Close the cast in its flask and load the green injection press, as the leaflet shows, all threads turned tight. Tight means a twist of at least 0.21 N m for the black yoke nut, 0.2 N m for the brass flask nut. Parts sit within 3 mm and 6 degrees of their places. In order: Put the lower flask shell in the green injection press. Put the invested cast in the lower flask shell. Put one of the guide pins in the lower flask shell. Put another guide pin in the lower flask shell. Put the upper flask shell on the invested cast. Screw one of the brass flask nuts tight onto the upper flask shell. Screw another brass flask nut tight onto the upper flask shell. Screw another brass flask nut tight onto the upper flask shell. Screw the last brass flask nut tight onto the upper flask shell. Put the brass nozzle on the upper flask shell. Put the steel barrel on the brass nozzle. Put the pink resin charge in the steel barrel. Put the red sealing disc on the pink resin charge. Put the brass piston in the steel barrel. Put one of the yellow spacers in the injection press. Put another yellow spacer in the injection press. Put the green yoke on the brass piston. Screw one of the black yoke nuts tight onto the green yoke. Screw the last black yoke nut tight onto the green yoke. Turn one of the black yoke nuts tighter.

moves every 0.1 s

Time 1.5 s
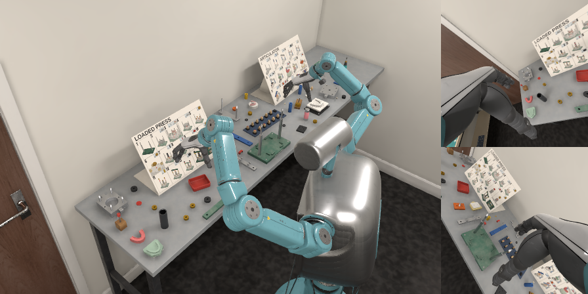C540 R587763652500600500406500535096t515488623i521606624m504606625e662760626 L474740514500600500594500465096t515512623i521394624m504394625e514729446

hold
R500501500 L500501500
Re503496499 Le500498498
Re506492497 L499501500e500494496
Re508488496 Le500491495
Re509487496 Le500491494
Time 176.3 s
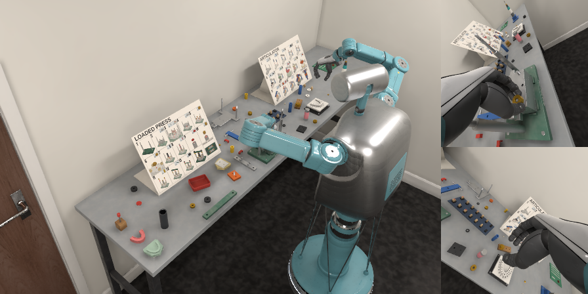C540 R628771713500600500424500565029t515525624i523569625m507569625e714751699 L559824642500600500472500404017t516468624i524437625m506436625e528744559

L501501500500488500500i500499500m500498500e497511497
L501501499499476500500t500501500i500498500m500497500e495520496
L500500500500471500500i500498500
L500500501500464500500
L501500501500454500500m500501500e503512520
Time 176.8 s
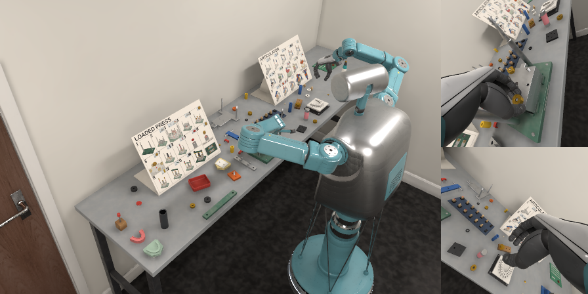C540 R628771713500600500424500565029t515525624i523569625m507569625e714751699 L560824642500600499522499402021t516470624i524435625m506433625e527751559

L501499501501447500500t500500499m500502500
L501499501501445501500e514507542
L501500501500445500500t500501500
L501500501499445500500t499503500m501499500e523508547
L501501500499457501500t499501500
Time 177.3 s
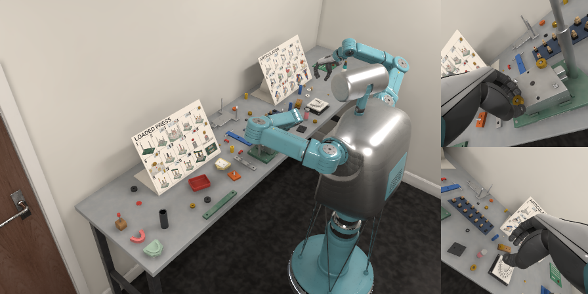C540 R628772713500600500424500565029t515525624i523569625m507569625e714751699 L560823643500600501593500463022t516472624i524435625m506434625e534756580

L501500500499477501500t501488497i499506498m500505498
L501500499500506500500t502474491i498513496m499512495
L500501499500533500500t500502501i500502501m500499501e486491476
L499501499500549500500t500493498i499503500m500504499
L499500499499555500500t501480493i498509497m500510496e480490455
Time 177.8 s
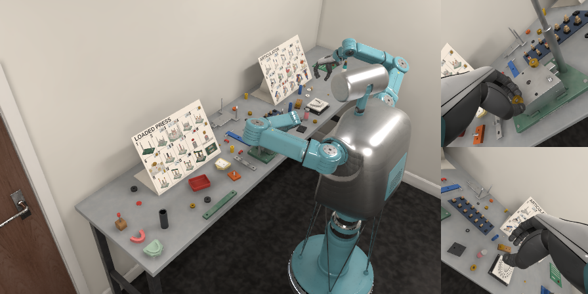C540 R628771713500600500424500565029t515525624i523569625m507569625e714751699 L560824643500600500572500431016t517468623i523438625m506436624e532755575

L499500499499556500500t501474489i498512495m500513494
L499500499500556500500t500478492i499510496m500510496e487491458
L498500499500550499500t500480493m500511497e494487472
L498500499500540499500t499482493i499509497m499510496e499479484
L499500500501534499500t499484494i499508497m499510496
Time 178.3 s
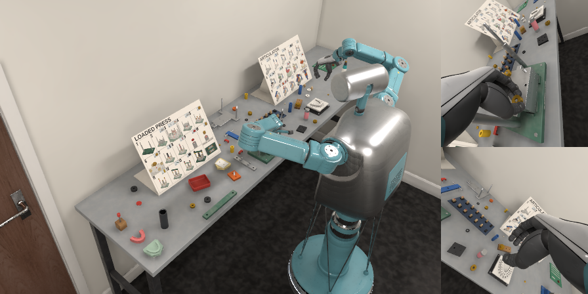C540 R628771713500600500424500565029t515525624i523569625m507569625e714751699 L560824642500600499495499400014t517466623i524438625m506437625e527748559

L499500500501529500500t499489497i499505499m500506498
L498499501501519500500t500497500i499501500m501502500
Lt500501500i500499500m501499500
L499501500500491500500i500499500m500499500
L500501500499477500500t499501500i500498500m500498500
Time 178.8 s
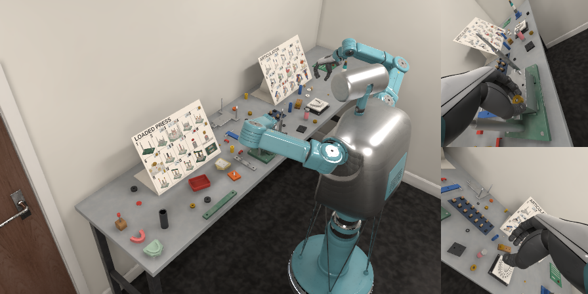C540 R628771713500600500424500565029t515525624i523569625m507569625e715751699 L560824642500600500482500402018t517469624i524436625m507435625e528745559

L500500500500471500500t499501500m500498500
L500500500500466500500
L501500500500456500500
L501500501501448500500i500500499e507511530
L501499501501445500500m500501499
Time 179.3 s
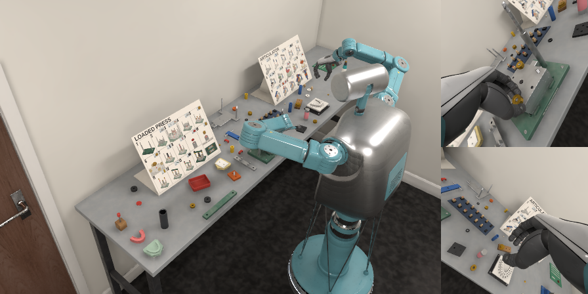C540 R628771713500600500424500565029t515525624i523569625m507569625e714751699 L560824643500600500554500416021t517470624i524435625m507433625e528751566

L500499501500445500500m500501500
L501500501500445500500i500501500e522508546
L501501500500454501500t498502500i500501501m500504500
L501500500499473501500m500504500
L500500499499499500500i500500501m499500500
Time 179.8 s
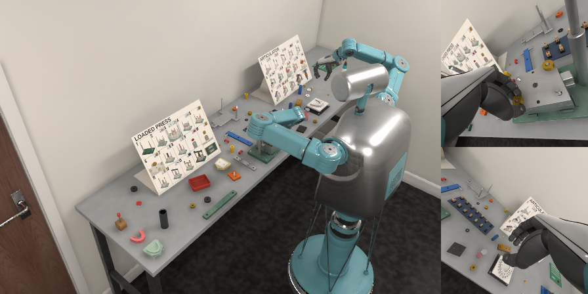C540 R628771713500600500424500565029t515525624i523569625m507569625e714751699 L560823643500600500596500473021t515472624i524436625m507435625e537755584

L500501499499528500500t501489497i499503499m499504498
L500501499500547500500t502476493i498509497m499510496e480489463
L500500499500554500500t503471489i498513495m499513494
L499499500500555500500t502475490m500511495
L499500500500555500500t501477491e486493458
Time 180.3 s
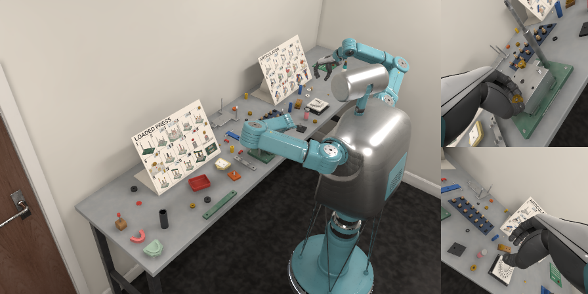C540 R628771713500600500424500565029t515525624i523569625m507569625e715751699 L560824642500600500543500410014t517466623i524437624m506438624e529752567

L499500500500550499500t500480492i498510497m500510496
L499499500500541499500t500482493i498509497m500509497e499483484
L500500500500533499500t499484495i498508498m500508498e504477497
L500500501500530500500t499488496i499507498m501506498
L500499501501522500500t500494498i499503499m500503499
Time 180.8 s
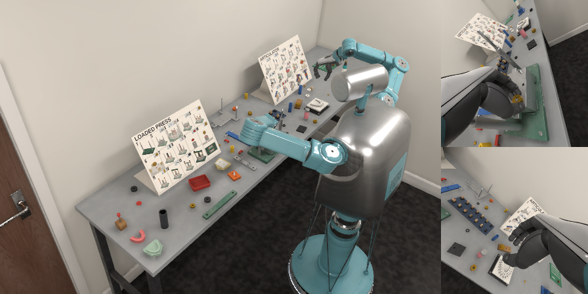C540 R628771713500600500424500565029t515525624i523569625m507569625e714751699 L560824642500600499478499403015t516467624i524437625m506437625e528743560

L500499501501512500500t501500500i500500499m500500499
L500500500500498500500t500500499i500499500m500499500
Re500499500 L501500500500484500500t500501500i500498500m500498500e496511497
L501500500500475500500
L500500500500472500500
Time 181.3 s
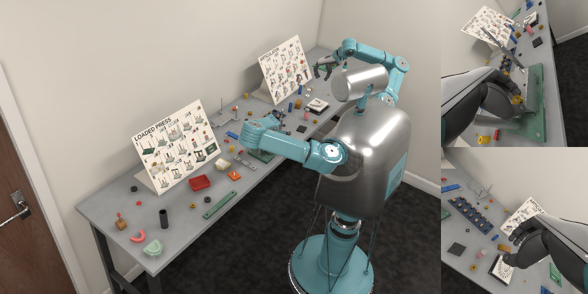C540 R628771713500600500424500565029t515525624i523569625m507569625e715751699 L560824642500600500497500400020t517470624i524434625m506435625e527745559

L500500501500465500500i500501500
L501500501500454500500
L501500501501447500500e510511535
L501500501501445501500
L501499501500445501500
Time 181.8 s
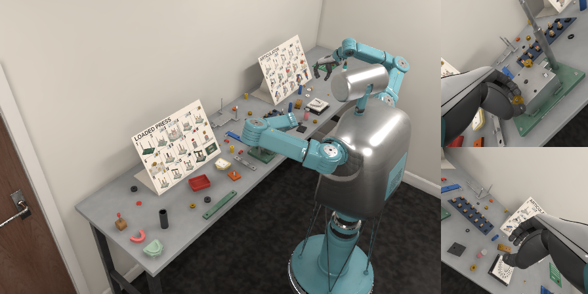C540 R628771713500600500424500565029t515525624i523569625m507569625e714751699 L560824643500600501574500433020t517470624i524435625m505435625e530752571

L501500501499445500500t498502501i500499501m501500501e523510546
L501501500499459500500t499500500m501500500
L501501499499480500500t500487497i499505499m500506498
L500500499500509500500t502475491i498512496m500512495
L499500499500535500500t502475490i498512496m499512495e486489474
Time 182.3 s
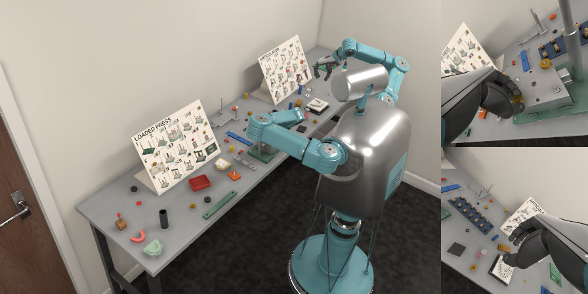C540 R628771713500600500424500565029t515525624i523569625m507569625e714751699 L560824643500600500592500460015t516466623i524437625m506436624e536755583

L499500499500550500500t501482494i499509498m500509497
L499500500500555500500m500509497
L499500500500556500500e483493455
L499500500500555500500t500485495i498506498m500507498
L499500500500548500500t499488496i499504498m500505498
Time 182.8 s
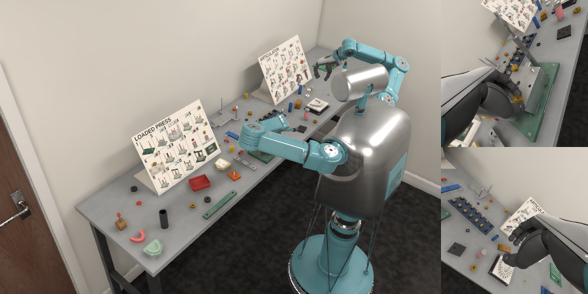C540 R628771713500600500424500565029t515525624i523569625m507569625e715751699 L560824642500600500520500402015t516467624i524437625m506437625e527750562

L500500500500538499500t499491498i499503499m500504499e500482488
L500500500500532499500t499493498i499503499m500503499e505476500
L500500501500528500500t499495499i499502500
L499500501501519500500t500498500i500501500m500501500
Lt501500500i501500500m500499500
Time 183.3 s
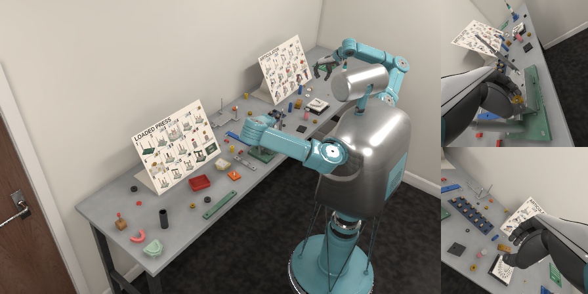C540 R628771713500600500424500565029t515525624i523569625m507569625e715751699 L560824642500600500473500404017t516468625i524437625m506436625e529742560

Re500500500 L500501500500493500500t500500499i500499500e499504499
L501501500499480500500t500501499i500498500m500498500e496514497
L501500500500473500500i500497500m500498500
L500500500500469500500m500498500
L500499501500460501500
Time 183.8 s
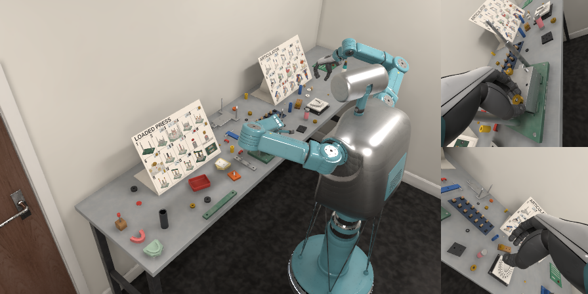C540 R628771713500600500424500565029t515525624i523569625m507569625e714751699 L560824642500600499514499401021t516470624i524434625m506433625e527748559

L501499501500451500500i500501500m500501500
L501499501501446500500t500502500m500501500e512508538
L501500501501445500500
L501501501500445501500e522507548
L501501500499450501500
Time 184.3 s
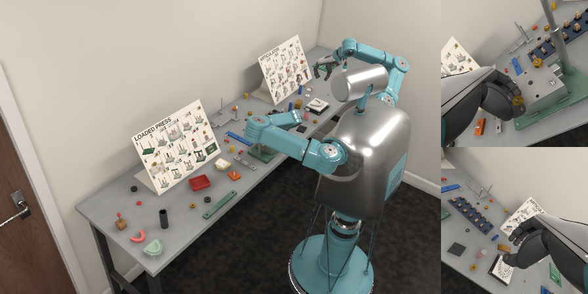C540 R628771713500600500424500565029t515525624i523569625m507569625e714751699 L560824643500600501589500455022t516472624i524435625m506434625e533753578

L501500500499469501500t500501501i500499500
L500500499499488500500m501499500
L500501499
hold
Lt500501500
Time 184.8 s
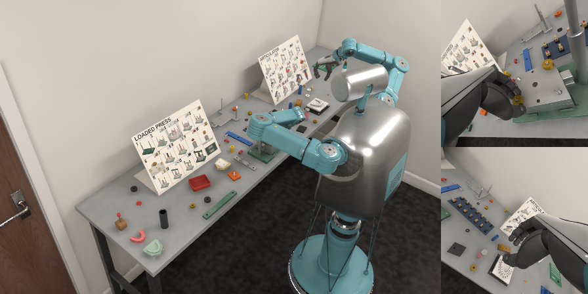C540 R628771713500600500424500565029t515525624i523569625m507569625e714751699 L560824643500600500596500472024t516473625i524434625m507433625e537755584

hold
Lt499496500i500503500m500503500
L500499500500498500500t500495499i499502500m500502500
L500499500500502500500t501484496i499507499m499507498
L500500500500522500500t502476491i498511496m499511495
L499500499500542500500t502480493e481490466
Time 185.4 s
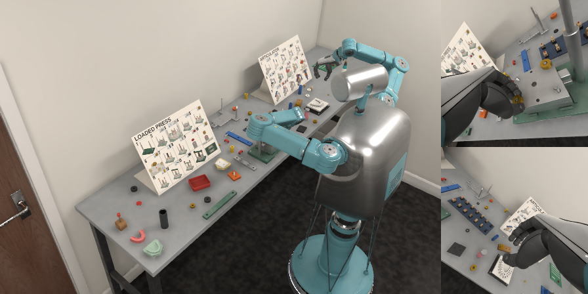C540 R628772713500600500424500565029t515525624i523569625m507569625e714751699 L560824643500600500592500461015t516466623i524437625m506436625e535755582

L498500499501552499500t501484495i499508498m500509497
L498499499500555499500i499507498e481491453
L499499499500555500500m500508498
L499500500500553500500t499486495i499506498m500507497e491489466
L499500500501544500500t499489497m500506498e498481481
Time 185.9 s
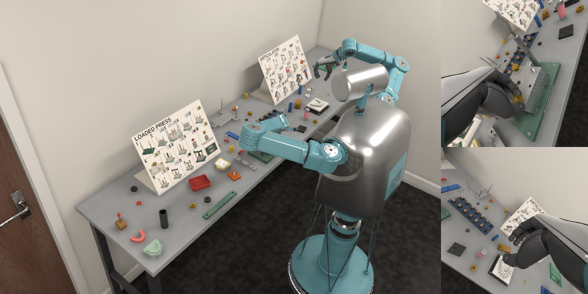C540 R628771713500600500424500565029t515525624i523569625m507569625e715751699 L560824642500600499521499402015t516466624i524437625m506436625e527750561

L499500500501535499500t499491497i499504499m500505498
L499500500500531499500t499492497
L499499501500525500500t499495499i499502500m500503499
L499499501501515500500t500499500i500501500m500501500
L500500500500502500500t500501500i500499500m500499500
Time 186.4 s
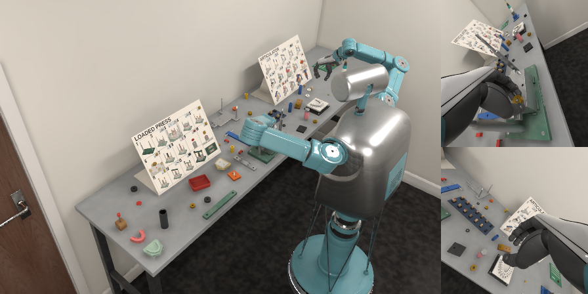C540 R628771713500600500424500565029t515525624i523569625m507569625e715751699 L559824642501600500472500404017t516468624i524437625m506436625e528743560

L501500500499487500500m500498500e498508497
L501500500499477500500t500501500i500498500m500498500e495517496
L500500500500472500500t500501500m500498500
L500500500501466501500
L501500500501456501500m500501500
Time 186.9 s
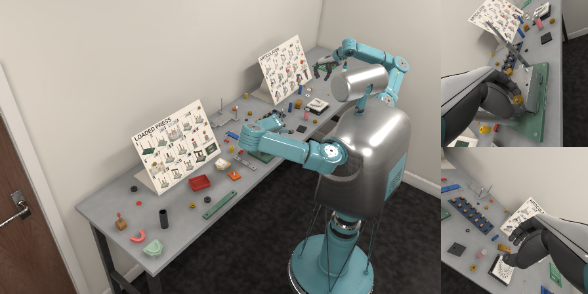C540 R628771713500600500424500565029t515525624i523569625m507569625e714751699 L560824642500600499512499401021t516470624i524434625m506433625e527749560

L501500501501448500500e508508531
L501500502500445500500t500501500
L501499502500445500500t500502500
L501501500500445500500e522509546
L500501500500456501500t499500500i500501500
